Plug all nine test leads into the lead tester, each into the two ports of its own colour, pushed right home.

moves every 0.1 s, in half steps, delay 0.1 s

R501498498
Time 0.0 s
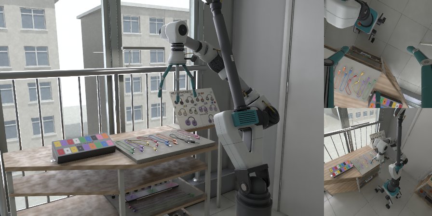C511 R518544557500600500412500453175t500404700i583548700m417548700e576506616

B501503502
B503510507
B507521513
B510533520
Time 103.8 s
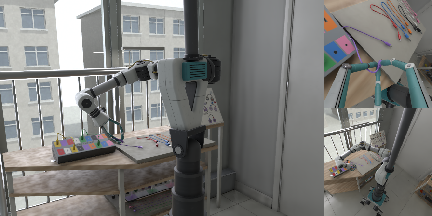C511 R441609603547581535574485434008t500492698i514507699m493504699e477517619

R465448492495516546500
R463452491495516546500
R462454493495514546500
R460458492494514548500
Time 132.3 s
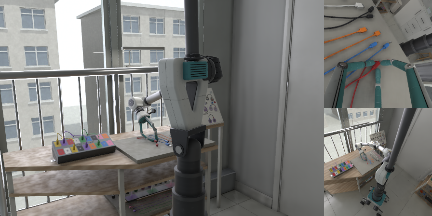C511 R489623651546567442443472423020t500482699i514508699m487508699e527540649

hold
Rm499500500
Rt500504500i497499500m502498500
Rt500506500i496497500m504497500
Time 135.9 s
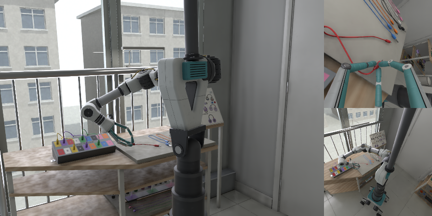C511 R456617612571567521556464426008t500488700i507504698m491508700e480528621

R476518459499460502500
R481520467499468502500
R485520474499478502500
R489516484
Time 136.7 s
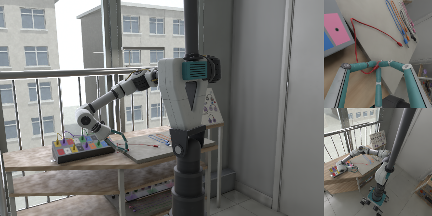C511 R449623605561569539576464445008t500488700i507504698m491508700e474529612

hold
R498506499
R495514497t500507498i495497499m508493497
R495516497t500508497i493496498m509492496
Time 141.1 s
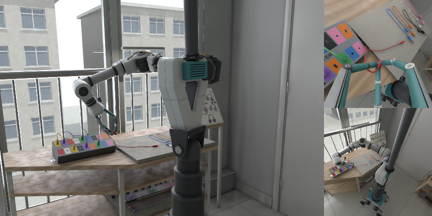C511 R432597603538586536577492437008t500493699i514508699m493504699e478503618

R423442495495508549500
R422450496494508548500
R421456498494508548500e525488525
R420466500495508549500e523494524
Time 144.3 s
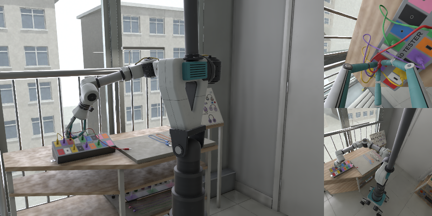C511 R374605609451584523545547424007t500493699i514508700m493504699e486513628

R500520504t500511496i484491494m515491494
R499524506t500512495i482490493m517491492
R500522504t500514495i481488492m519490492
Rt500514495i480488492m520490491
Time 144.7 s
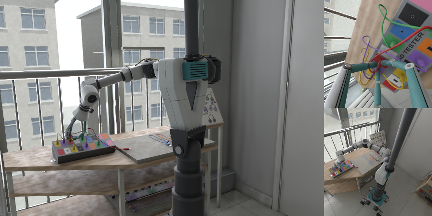C511 R373607610450584523545547424007t500493698i513508699m493503699e485515628

hold
Rt500514494
hold
hold
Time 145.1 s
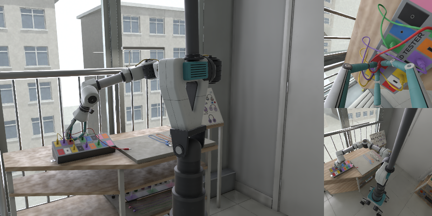C511 R373608610450584523545547424006t500493698i512508699m493501699e485516628

hold
R501502498
R500498496t500514495i482488492
Rt500509497i487491495m514495495
R500498496t500498500i496496499m501502499
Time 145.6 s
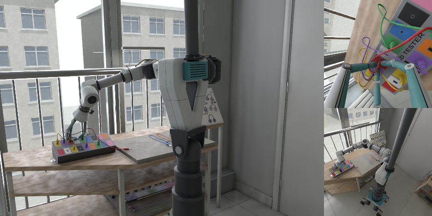C511 R373608610451584523545547424006t500493698i512509699m493501699e485516628

Rt500491501i503500500m493507500
R501498498t500490501i503500500m492508500
Rt500491501i504501500m492507501
R501496498t500494501i502501501m497503501
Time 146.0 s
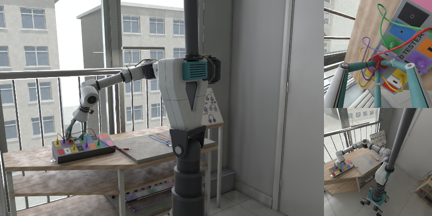C511 R373609610451584523545547424017t500485699i514508699m487507699e485516628

R500492496m500500501
R500490496
R501486494500502496500
R500482493500502488500
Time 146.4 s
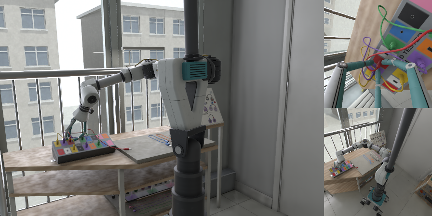C511 R373608610451584523545547424024t500481700i516509700m485509700e485515628

R498474492499506478500t500499501
R496464488500508469500t500498501i501501500m498501500
R498450485500510462500t500498500
R503438480500510458500
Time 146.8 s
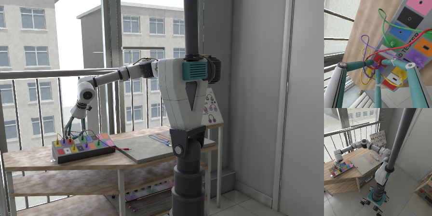C511 R374605610460588524547543423025t500480700i516509700m485509700e482514624

R517424480498510458500
R533414481494508456500
R556414485491506457500
R574420492491504454500
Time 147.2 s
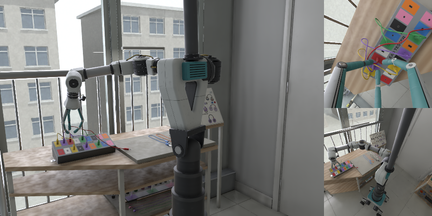C511 R377595607483595525552530420027t500480700i517510700m483510700e474510614

R594436500489504453500t500499500
R607456505489504453500t500501500
R616478513487504452500t500502500
R623494518487504452500
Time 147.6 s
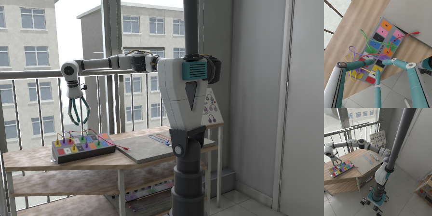C511 R395583607511598518555509417027t500479700i517510700m483510700e475505613

R626512522488504450500
R625528523488504450500
R617544523490504451500e508536517
R610556524489504453500e502528508
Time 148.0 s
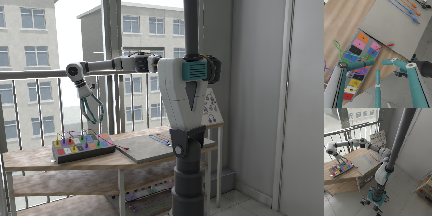C511 R414584610534593512554491416026t500480700i517510700m483510700e477507618

R594564519490504456500e496530495
R579570516491504461500
R556566512494502472500
R541558506496502483500
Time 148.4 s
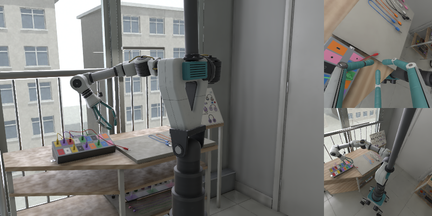C511 R432594613557582506548474416026t500480700i517510700m483510700e478512619

R525542501498500492500
R514528500
hold
hold
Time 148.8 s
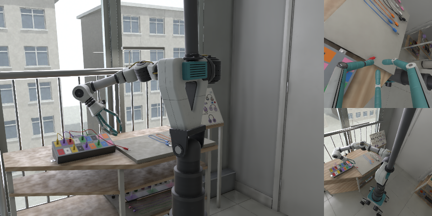C511 R438602615563578504545468417026t500480700i517510700m483510700e478518619

hold
hold
R503500499501506503500
R506502501501512506500
R516510505502522508500
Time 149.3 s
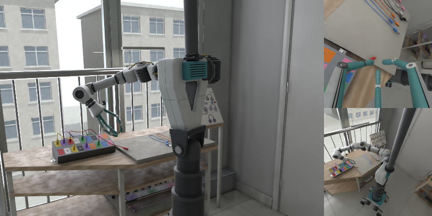C511 R438603615563578504545468416026t500480700i517510700m483510700e478519619

R525520509502530513500
R532536513500536514500
R536548513502540515500
R533556511502536513500
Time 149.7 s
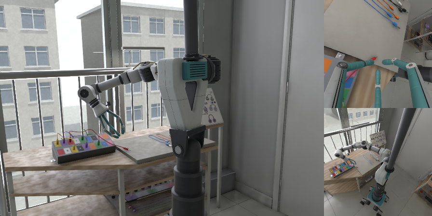C511 R441606616558581496534472410026t500480700i517510700m483510700e484519626

R527554505501528510500
R518542502500518507500
R510528499
R504514498
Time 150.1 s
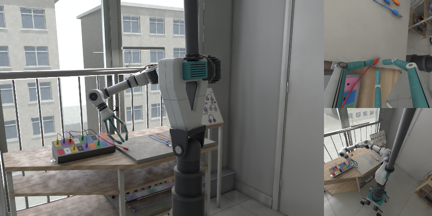C511 R445615617551585487520474406026t500480700i517510700m483510700e492523634

hold
hold
hold
R508506495
R515514495501500503500
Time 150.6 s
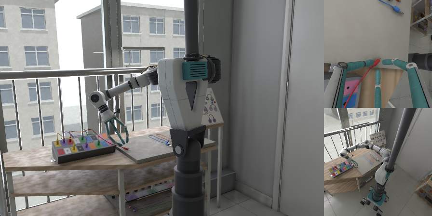C511 R446617617550585486518474405026t500480700i517510700m483510700e493524634

R518524494
R515528495
R510526495
R506522494
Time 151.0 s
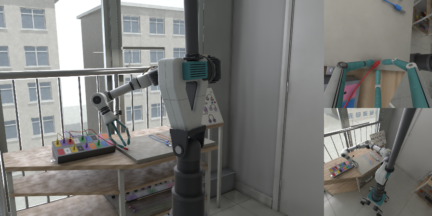C511 R448621617549586486519474405026t500480700i517510700m483510700e495525636

hold
hold
hold
Rt500503500i497498500m503498500
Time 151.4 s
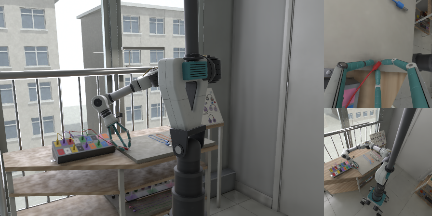C511 R449624616549586486519474405026t500480700i517510700m483510700e495527636

Rt500506500i495497500m505497500
Ri495497500m505497500
Rt500506500i495497500m505497500
Rt500503499i496497499m504498499
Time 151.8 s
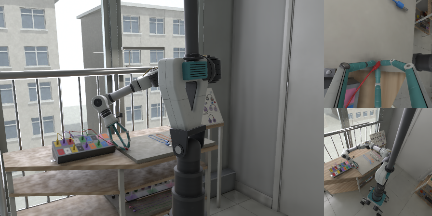C511 R449624616549586486519474405015t500486700i512507700m488507700e495527635

Rt500504498i495497497m506497497
Rt500505498i495497498m507495497
hold
Rt500505499m505494499
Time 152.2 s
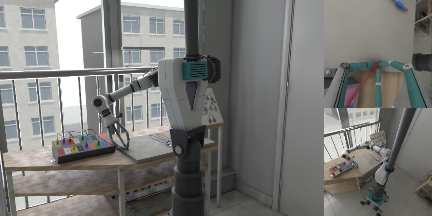C511 R449624616549586486519474405009t500488699i507504698m490507699e495527635

hold
hold
hold
R500496496501494498500
R500492493500490496500m504493497
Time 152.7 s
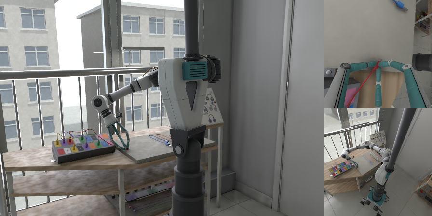C511 R449624616549586486519474405009t500488699i507504698m490507700e495527636

R498488487501478494500
R497486482502470489500
R497486475503460488500
R497490470503456483500
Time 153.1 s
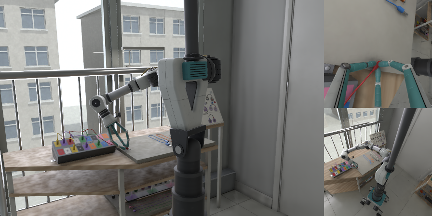C511 R449622615553584492527474407009t500488699i507504698m489506700e492526633

R498492466503454483500i499500500
R499496464503454483500
R499498464503452483500
R501500465503452483500
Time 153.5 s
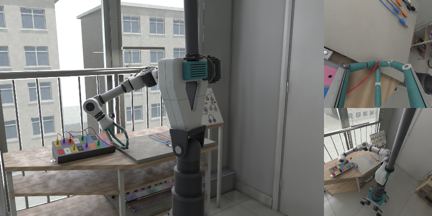C511 R449621612560579507547472416009t500488699i507504699m489506700e484526625

R501502465503452483500
R502504466503454483500
R503506469502456485500
R502508473501462487500
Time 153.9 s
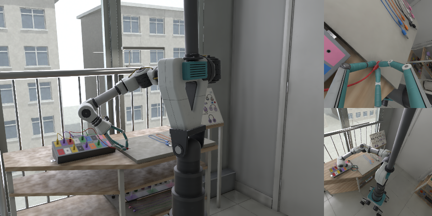C511 R449621608563573526565468431009t500488699i507504699m489506700e477526617

R503510480502470489500
R502508485501480494500
hold
hold
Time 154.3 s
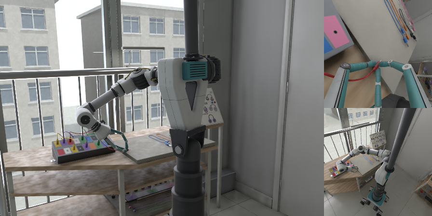C511 R449623605562568539575464444009t500488699i507504699m489506700e473527611

hold
R500506496t500507498i497497499m507493497
R500514496t500511497i492494497m512489495
R500516496t500512496i492494496m513489494
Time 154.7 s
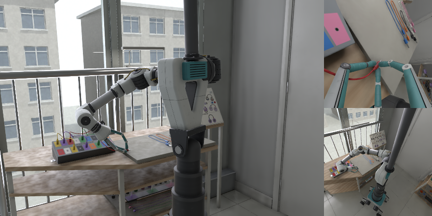C511 R449623605561569539575464445009t500488699i507504699m489506700e473527611

R499510497501498498500t500509497i494496497m509491496
R499508497503498495500t500503499i498499499m503497499
R498510496506500490500t500499500i501501501m499500500
R496514495508500486500t500498500i501501501m498500500
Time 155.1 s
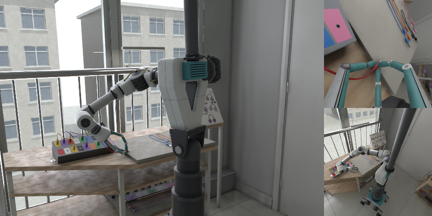C511 R449625604562568540575463445008t500488699i506504698m490507700e472529609

R496516495511500483500t500498500i501501500m497500500
R496514495511500483500t500498500i501501500m497501500
R499512494511500483500
R500508496507500488500i497499499
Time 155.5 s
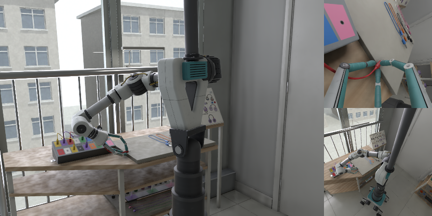C511 R449626604568560543572460443016t500485700i512507699m487507700e469534601

Ri496498499
R501502498i494497499
Ri494497499
Ri493497499
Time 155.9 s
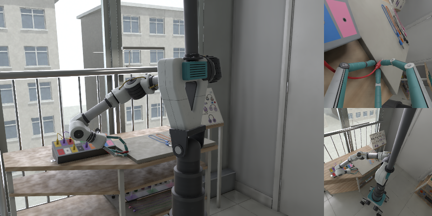C511 R449627604571555545570458442018t500485700i513507699m486508700e468538596

Rt500503500i498499500m503498500
Rt500505500i499500500m505497500
Rt500505500i500500499
Rt500505500i499500500m505497500
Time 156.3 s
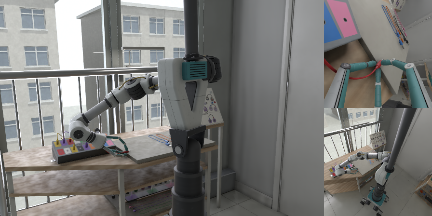C511 R448627604571555545570458442014t500488700i514508700m490506700e468538596

R503500499t500502500i499500500m505497500
Rt500500499i500500501m501499499
Rt500506498i494496498m506496497
Rt500511497i488493496m511493495
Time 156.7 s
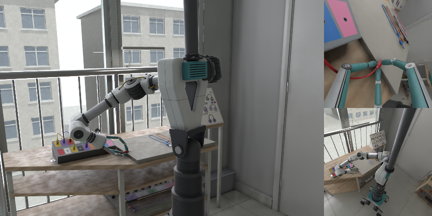C511 R448627604571555545570458442012t500489700i516509700m492505700e468538596

Rt500512496i485492494m513492494
Rt500512496i484491494m514491494
hold
hold
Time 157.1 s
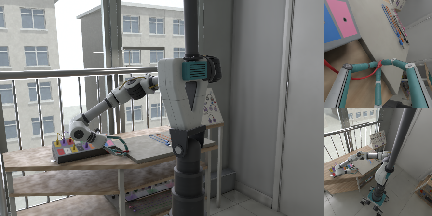C511 R449627604571555545570458442008t500493699i515509699m494504699e468538596

R496484502t500512495i482489493m516490493
R493468507501500503500t500513495i481489493
R482438517499502509500t500511496i484491494m514491494
R475412522501504517500t500508497i486492495m511493495
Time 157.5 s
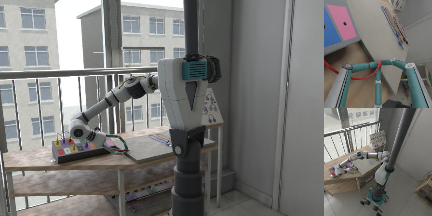C511 R448625605570555545570458442007t500493699i515508700m495504699e468537597

R464394524499508528500
R457390523499512535500
R452392517500514542500t500509497e525392555
R446398511499516544500e527402547
